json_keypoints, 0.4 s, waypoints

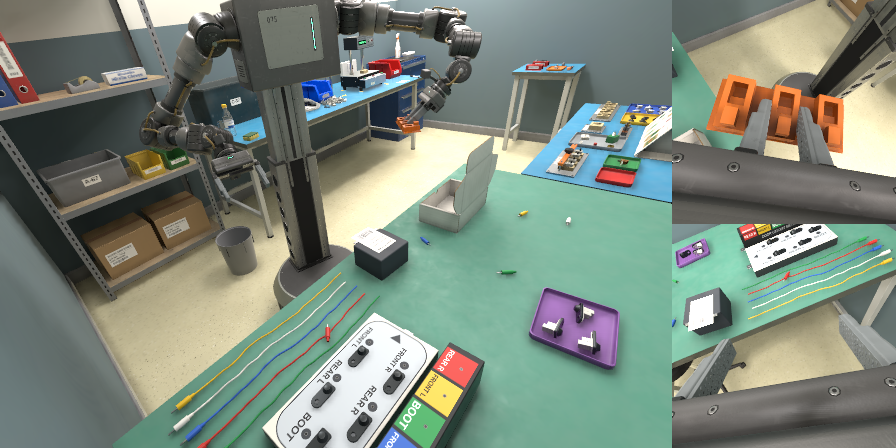R 438 -341 251, 84 7 -53, 9 -100 0, 110. L 424 267 305, -34 -66 -67, -89 46 -1, 28. Base. Camera 1307 -489 645, -76 36 -54, 49 87 -11
{"right": {"points": [336.9, -349.9, 314.2, 432.6, -276.3, 250.5, 443.9, -405.8, 250.6]}, "left": {"points": [464.7, 345.8, 385.8, 403.0, 277.8, 304.9, 445.2, 255.8, 305.2]}, "base": [0.0, 0.0, 0.000]}

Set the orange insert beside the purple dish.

{"right": {"points": [338.2, -347.0, 314.9, 433.9, -273.6, 251.1, 445.2, -403.1, 251.4]}, "left": {"points": [462.6, 348.3, 385.6, 405.1, 278.0, 304.7, 440.6, 259.9, 305.0]}, "base": [8.9, -0.2, -0.029]}
